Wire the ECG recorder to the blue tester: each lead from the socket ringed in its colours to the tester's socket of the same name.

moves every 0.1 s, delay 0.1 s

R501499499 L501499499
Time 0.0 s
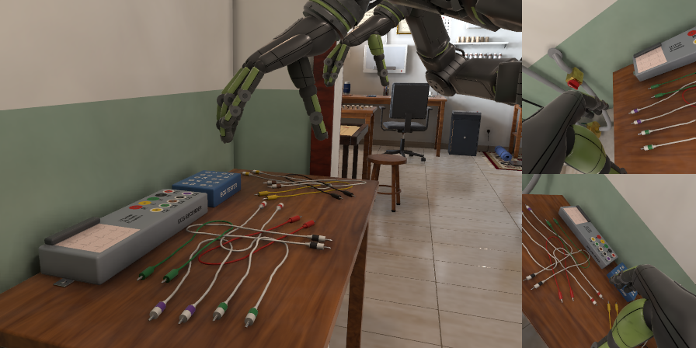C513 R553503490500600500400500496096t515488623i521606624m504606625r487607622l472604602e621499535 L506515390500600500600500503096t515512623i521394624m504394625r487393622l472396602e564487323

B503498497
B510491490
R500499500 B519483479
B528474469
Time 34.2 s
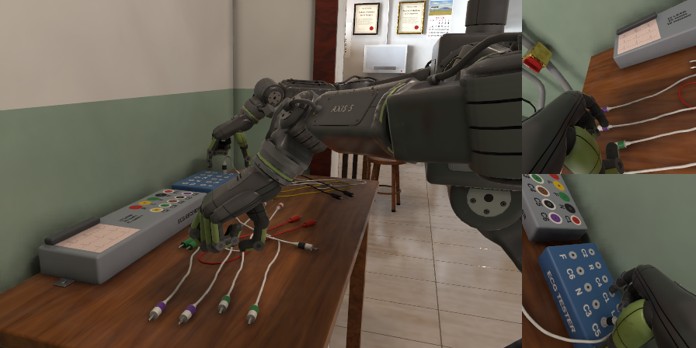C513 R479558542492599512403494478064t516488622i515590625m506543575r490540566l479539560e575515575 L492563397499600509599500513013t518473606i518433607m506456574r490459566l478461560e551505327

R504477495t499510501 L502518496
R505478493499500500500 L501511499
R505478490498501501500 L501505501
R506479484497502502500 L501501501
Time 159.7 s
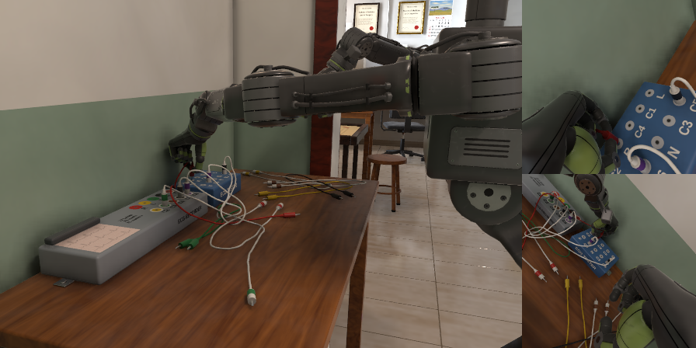C513 R536529541500600500400500507013t518527606i517567608m506543574r490540566l479539559e622493585 L458562532492599513564515424002t517467608i519444608m506455562r490457555l478458551e506509436

Lt502484491i502513492
Lt502481489i503515490m500500501l500501500
L500502498t503479487i503517488
L501505499t503478486i502518487
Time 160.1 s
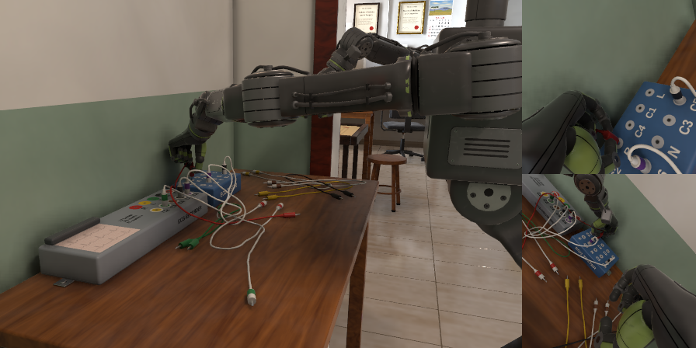C513 R536529541500600500400500507013t518527606i517567608m506543574r490540566l479539559e622493585 L458562531492599513564515424002t517466608i520445608m506455562r490457555l478458551e506509436

L501508499t504477485i503519486
L500509499
L501510499
L501512499
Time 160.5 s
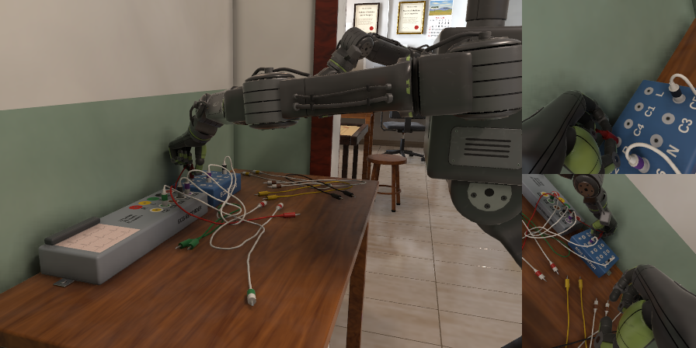C513 R537529541500600500400500507013t518527606i517567608m506543574r490540566l479539559e622493585 L457563531492599513564516425002t517466607i519444608m506455563r490457555l478458550e506510436

L501514499
L501515499
L501516499
L502515499
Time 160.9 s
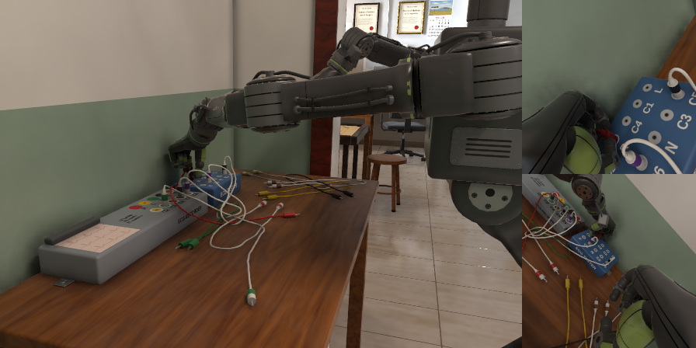C513 R537529540500600500400500507013t518527606i517567608m506543574r490540566l479539559e622493585 L457565531491599514564516425002t517466606i519444608m506454563r490457555l478458550e507511437

hold
hold
hold
L501508500t503481492i503518491m500501501r500500501l500500501
L501502500t503495508i499503508m500501504r500503503
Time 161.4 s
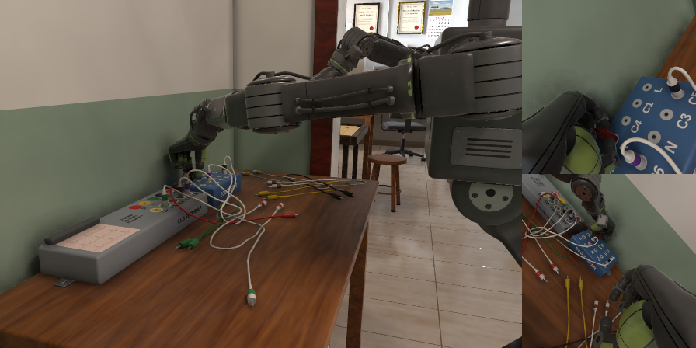C513 R537529540500600500400500507013t518527606i517567608m506543574r490540566l479539559e622493585 L457566531491599514564516425002t517466606i519443608m506454563r490457555l478458550e507512437

L501501500t499520517i497481515m500503508r500504506l501502505
Lt498529516i497467515m500501507r500502509l501502508
Lt496529509i498467508m500500507
R500499498 L503505499t497534505i499483502m500499507
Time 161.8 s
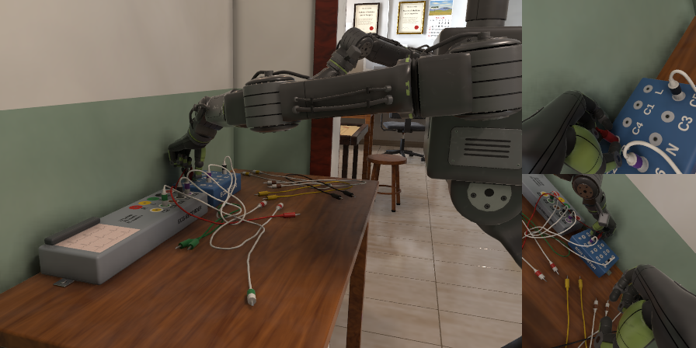C513 R537529541500600500400500507013t518527606i517567608m506543574r490540566l479539559e622493585 L457564532492599514564516424014t517471619i516426623m506457569r490460562l478460555e506511437

R496502495500503500500 L506506500t498536502m500499507r500500502
R490506491500507500500 L509505502t498536499
R481512484499514500500 L512503504t498535496i500501500
R475518476499520500500 L514498505t499527495
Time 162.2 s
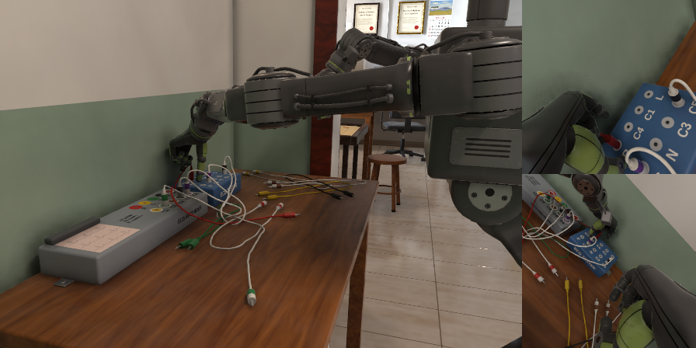C513 R535530539500600500401500511013t518527606i517567608m506543574r490540566l479539559e618492585 L458562532492599513564515425044t515492625i515409625m506456577r490460566l478460559e506510437

R474521467499525500500 L514490506t500514496m500500499
R479522461498529501500e420486480 L514481505t501492502m500501498
R489520455498530502500 L512477502t501483504m500501497
R498518451499531502500 L508476498t501482503
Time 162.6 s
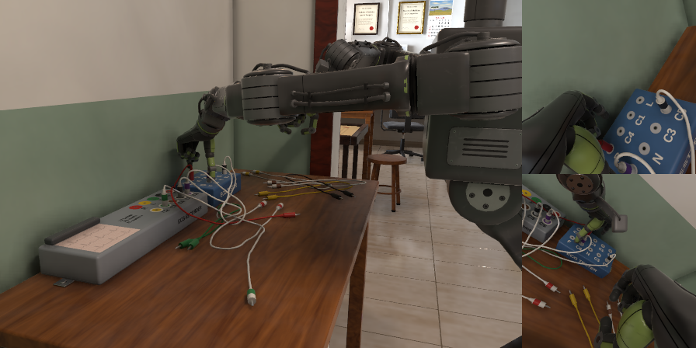C513 R524540526500600498411501545013t518527606i517567608m506543574r490540566l479539559e589487581 L463559534492599513564515424068t514516621i515410625m506456577r490460566l479460559e506508436

R502521449498531502500e422499449 L506477497
R502524449498531502500e430492438 L505478497t500495500m500500499
R498528452499530502500e440489430 L507478497
R495532456499529502500e452500433 L508478495501500500500
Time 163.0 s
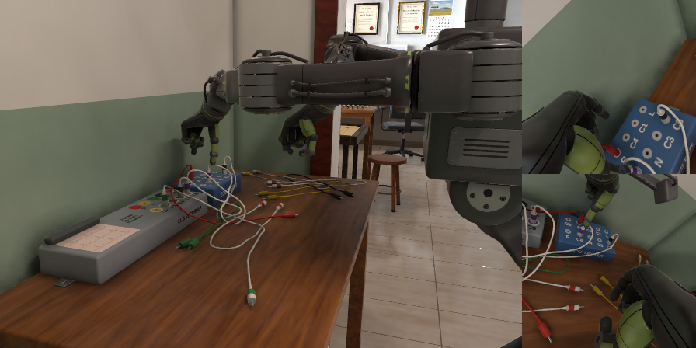C513 R524549506496600496440500580013t518527606i517567608m506543574r490540566l479539559e556484559 L466550534492599513564515424049t515498624i515410625m506456575r490460566l479460559e505503434

R494535464499524501500e465518446 L508479485503498499500e493487480
R494535472499518501500e477527463 L509481474505497498500t501498499i500503496
R496531483499512501500 L512484459509496498500t502492493i501511482
R499526491499506501500 L514487447512494497500t501488484i501511483
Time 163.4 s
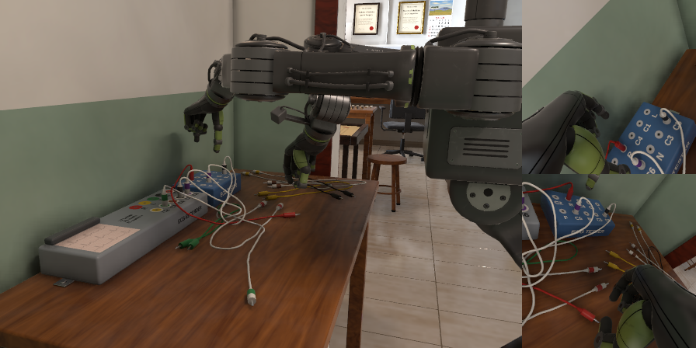C513 R521564490493600498472500596013t518527606i517567608m506543574r490540566l479539559e540489535 L469541528492598517566518427048t515497624i515411625m506456574r490460566l479460559e501497425

R500517496e497510497 L515486440513493496500t500490485i501509488e493505427
R500511499500500500500e498507496 L516488437514493495500t500491489i501510497e499509425
R501505500 L516488436514493495500t501490496i501510500e508510426
L516490435514493495500t501493498i501505499e517513425
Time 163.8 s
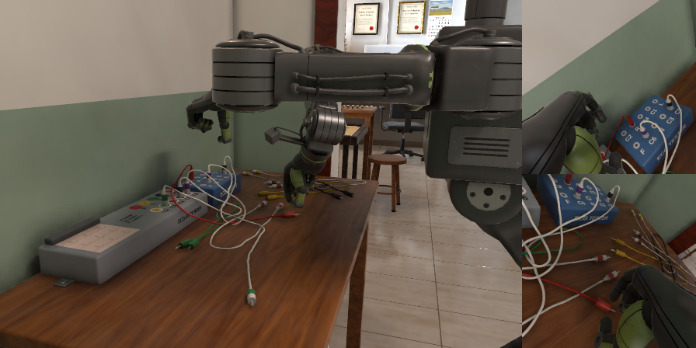C513 R520573488492600498477500597013t518527606i517567608m506543574r490540566l479539559e538495532 L475535504494593535573528438027t516483608i516426608m506456574r490460566l479460559e498500395

R501498500 L517487436514493496500i500504500
L516487438514493496500t499500500i500502500
L515492444512493496500t499500500
L513492452511494497500t500497500
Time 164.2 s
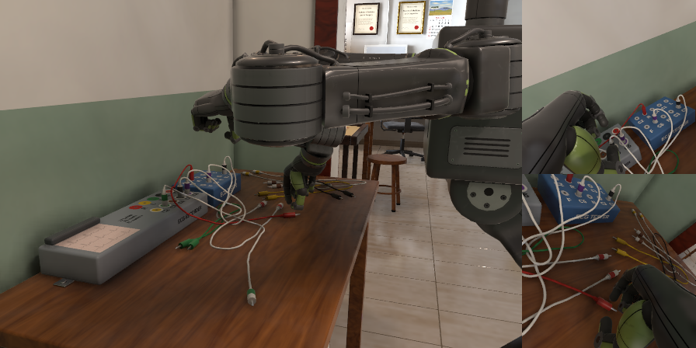C513 R520573488492600498477500597013t518527606i517567608m506543574r490540566l479539559e538496532 L481530477494584554581535453017t517476606i517433608m506456574r490460566l479460559e508505363

L509493466508496497500t500499499i500502499
L506495480504498498500t501495499i501506498m500500498r500500498l500500499
L503498492t500499500i500502499m500500499r500500499l500501500
L501500498t501495499i501504499m500500498r500499498l500500499
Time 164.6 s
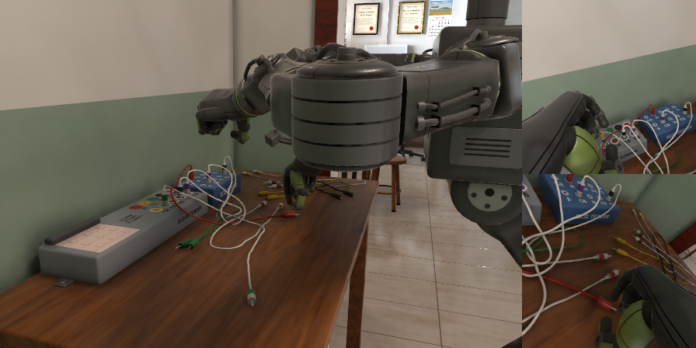C513 R520573487492600498477500597013t518527606i517567608m506543574r490540566l479539559e538496532 L485527462493577563585537463013t517474606i518435607m506457574r490460566l478460559e521506347

L501500500500500500500t500500501i499497501m500500502r500500501l501500501
L501499500
Lm500500502
Lt500501500
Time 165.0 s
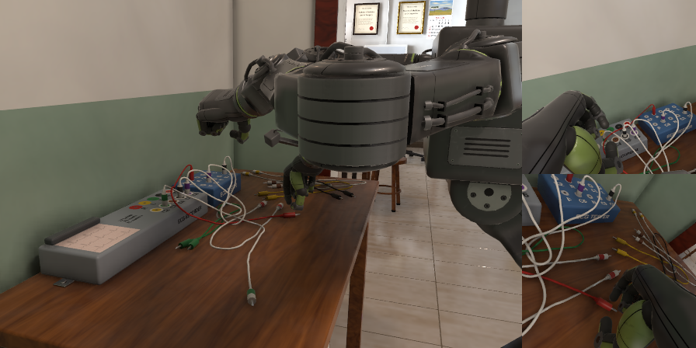C513 R520573488492600498477500597013t518527606i517567608m506543574r490540566l479539559e538496532 L485527461493577563585537464011t517472606i517435607m506457574r490460566l479461559e521506346

hold
R501499502 L501499502
L501499503
hold
hold
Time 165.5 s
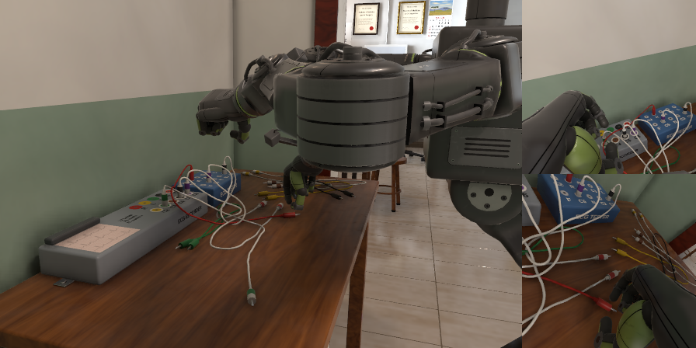C513 R520573488492600498477500597013t518527606i517567608m506543574r490540566l479539559e538496532 L485527461493577563585537464012t517473606i517434608m506457574r490460566l479461560e521506346

hold
R503502504 Le500506499
R504505507
R505507511
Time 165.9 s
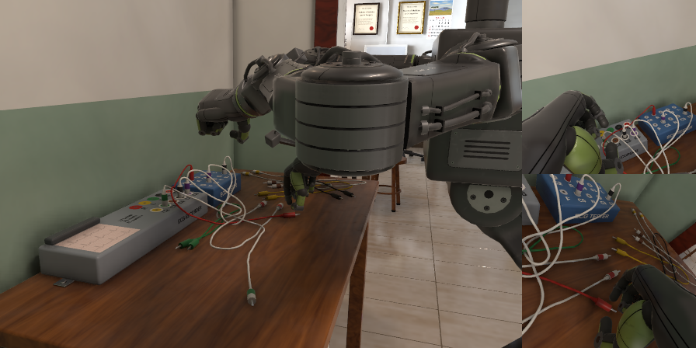C513 R521574489492600498477500597013t518527606i517567608m506543574r490540566l479539559e538496533 L485527461494577563585537464012t517473606i517434608m506457574r490460566l479461560e521507346

R504508513500500501500
R504512512
R503512508
R502510503
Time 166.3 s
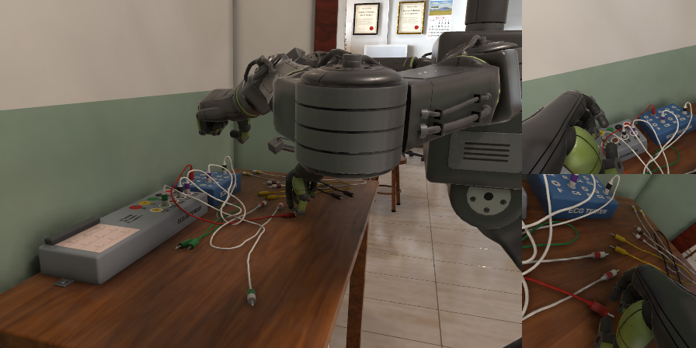C513 R522579494492600498477500597013t518527606i517567608m506543574r490540566l479539559e539499536 L485527462493577563585537464012t517473606i517434608m506457574r490460566l479461560e521507346

R501506501
R501503500
hold
hold
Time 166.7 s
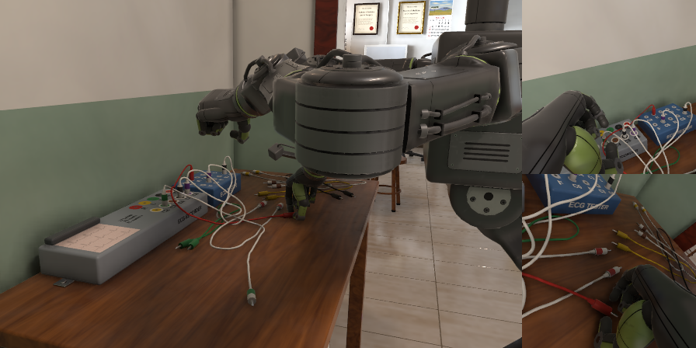C513 R522581494492600498477500597013t518527606i517567608m506543574r490540566l479539559e539501537 L485527461493577563585537464012t517473606i517434608m506457574r490460566l479461560e521507346

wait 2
R501500501
R501501501
hold
R502501500
hold
Rt500505500i501495500
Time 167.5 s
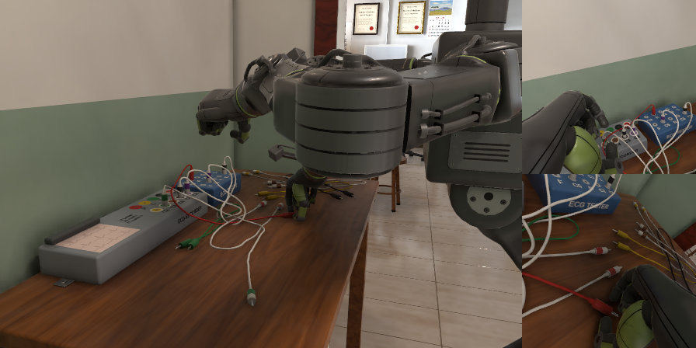C513 R522582494491600498477500597013t518527606i517567607m506543574r490540566l479539559e539501537 L485527462493577563585537464012t517473606i517434608m506457574r490460566l479461560e521507346

hold
hold
R501501501i500496500
Ri500496501
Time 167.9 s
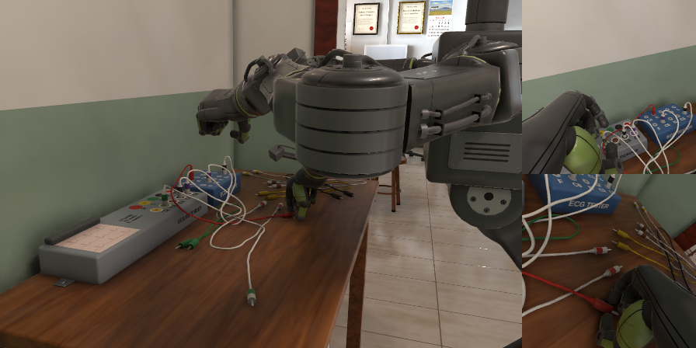C513 R522582494492600498477500597006t518531606i518562607m506543574r490540566l479539559e539501537 L485527462493577563585537464012t517473606i517434608m506457574r490460566l479461560e521507346

Rt500498501i500496501
Rt500497501i500496501
Rt500497500i500495500
R501500499
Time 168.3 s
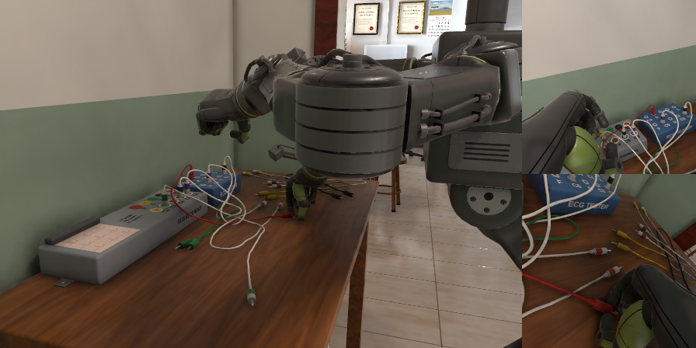C513 R522582494491600498477500597005t518531606i518558608m506543574r490540566l479539559e539501537 L485527462493577563585537464012t517473606i517434608m506457574r490460566l479461560e521507347

Ri501495500
Ri501495500
R501501500t500502500i500499500
Rt500506498i500497498m500501498r500501498l500501499
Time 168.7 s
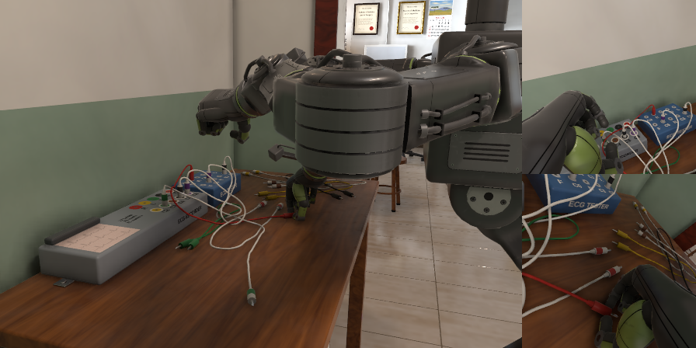C513 R522582494492600498477500597004t518529606i519553608m506543574r490540566l479539559e539501537 L485527462493577563585537464012t517473606i517434608m506457574r490460566l479461560e521507346

Rt501509497i501495496m501500497r500500497l501500497
Rt501508496i502493495r500500497l501501497
Rm500500497r500500497
R501500501t500505497i501492496m500500497r500500497l501501498
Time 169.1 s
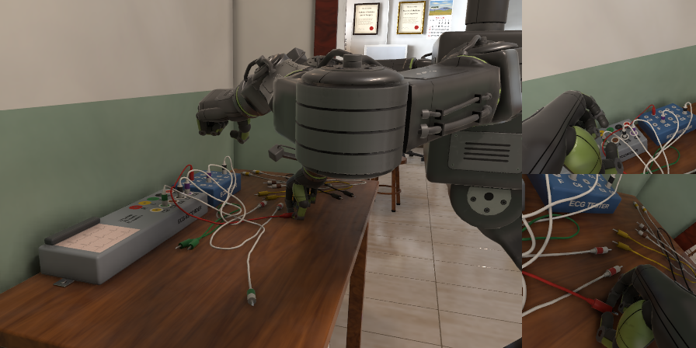C513 R522582494492600498477500597000t518534606i520555607m507543571r490540563l479539557e539501536 L485527461493577563585537464012t517473606i517434608m506457574r490460566l479461560e521507346

Rm500500497r500500497l500500498
Rm500500497r500500497l500500498
hold
Rm500500497r500501497l500501498
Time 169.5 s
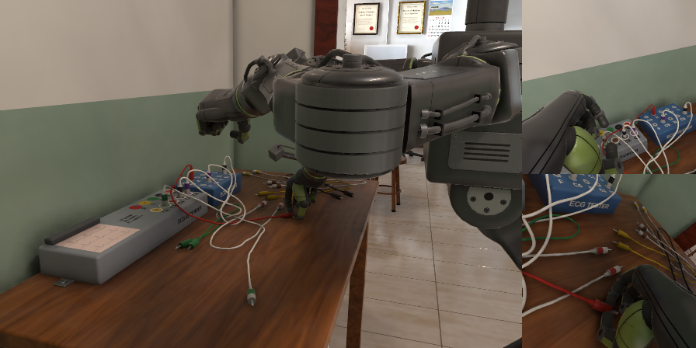C513 R522582494492600498477500597000t518534606i520555608m506543567r490540560l479540554e539501536 L485527461493577563585537464012t517473606i517434608m506457574r490460566l479461560e521507346

hold
Rm500500497l500501498
R501499501 Lt499506501i499494500
R501496501m500501498r500501499l500501499
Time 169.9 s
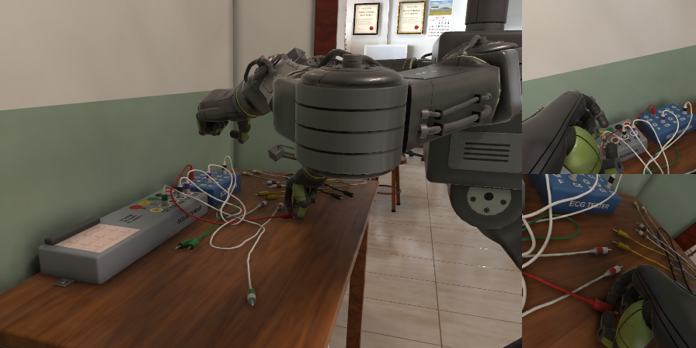C513 R522582494492600498477500597000t518534606i520555608m506543564r490541557l478541552e539501536 L485527462493577563585537464013t517473606i517434608m506457574r490460566l479461560e521507347

R501491501 Lt500505500
R501484501499499501500i500490494m500501499r499501499 Li500498500
R499478501497496502500
R495474501495491503500
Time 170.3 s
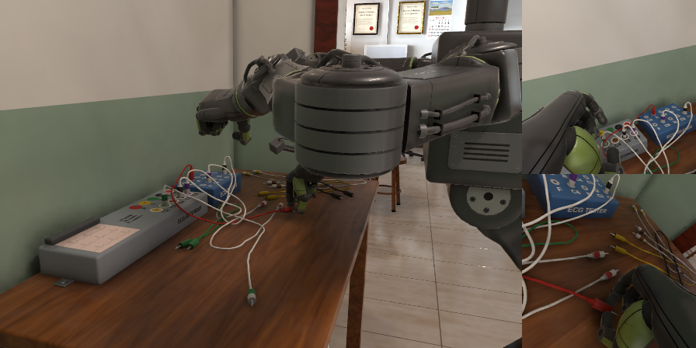C513 R522577494491600497476501597001t518534606i519555608m506545562r490542556l478542551e540499538 L485527462493577563585537464021t517479607i517428608m506457574r490460566l479461560e521507346

R491472501492486504500i502491495r500501499
R488471502489481506500
R485472502487477507500e529480539
R483474502486474507500e535485542
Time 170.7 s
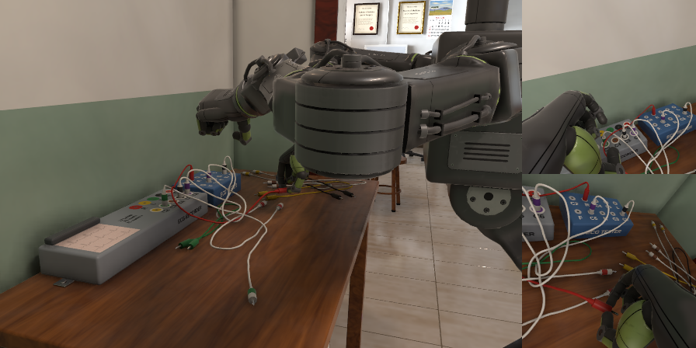C513 R517566494487597481453511588001t518534606i519555608m506545562r490543556l478542551e546491548 L485527462493577563585537464021t517479607i517427608m506457574r490460566l479461560e521507346

R483479502485474506500e538494541
R482485502484474504500
R481491502483474502500
R481495502483474500500
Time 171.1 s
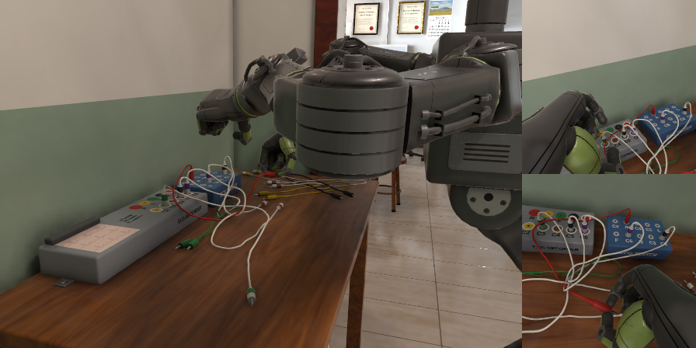C513 R509558493493589456423524560001t518534606i519555608m506545562r490543556l478542551e561488565 L485527462493577563585537464021t517479607i517427608m506457574r490460566l479461560e521508346

R482497501484475499500 L502500503
R482496501485477499500 L503502506
R482495501485479498500 L505504513501500500500
R481493501486479496500 L507507522
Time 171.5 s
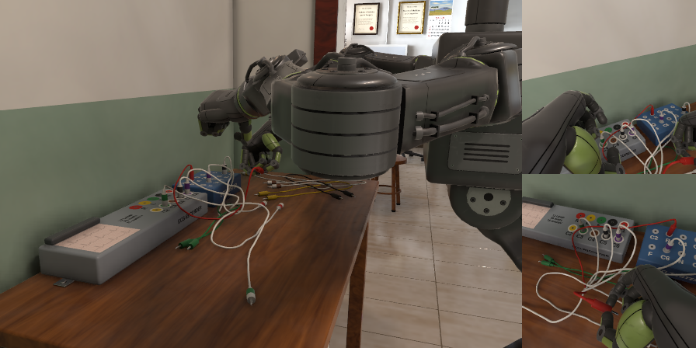C513 R502556493514577438409535522001t518534606i519555608m506545562r490543556l478542551e569492572 L486528463493577563585537464022t517479607i517427608m506457574r490460566l479461560e520508347

R481491500487478495500 L509511531e479512527
R483489499488478494500 L511514538e476515536
R485489498488479494500 L512514540500500501500e477518541
R487490497489481495500 L512513537e481517539
